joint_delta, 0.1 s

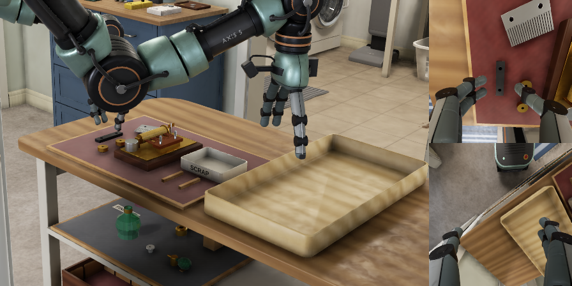R joints 30 -10 87 -10 -116 -89, 564 -184 257, 0 1 -100, 0 100 1, 126, tips 0 -75 146, 12 74 147, -12 74 147. L joints -15 41 89 41 -74 122, 347 464 57, 0 1 -100, 54 -84 -1, 47, tips 0 33 146, 12 -31 147, -12 -31 147. Torso joints 889. Base. Camera 124 -1253 693, 26 89 -37, 96 -27 4

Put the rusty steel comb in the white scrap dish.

R501501499501500500500 L499531568523449463536t500518500i500481500m500482500 B500500500
